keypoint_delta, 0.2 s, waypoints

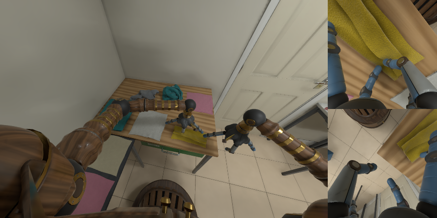R 412 689 296, 0 100 0, 30 0 95, 51, tips 0 -35 179, 146 0 157, 0 35 178, -146 0 158. L 161 791 469, 0 100 0, -30 0 -95, 12, tips 0 15 178, 146 0 157, 0 -16 179, -146 0 157. Base. Head 11 49. Camera 1594, 0 76 65, 100 0 0

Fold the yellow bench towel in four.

R500500500499500496501500505t500499499i500500500m500500500r500500501 L499503500498500489504499511t500510502i501500500m500493500r501500500 B500500500
